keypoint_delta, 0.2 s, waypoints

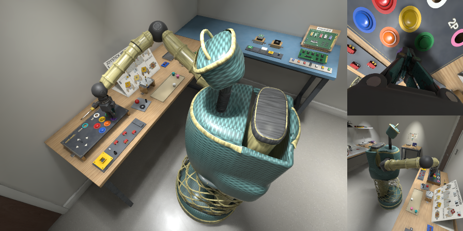R -455 904 719, 0 100 -1, 5 1 100, 0. Base. Camera 980, -4 79 61, 100 5 0

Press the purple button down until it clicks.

R499512500500500470504501531 B500500500
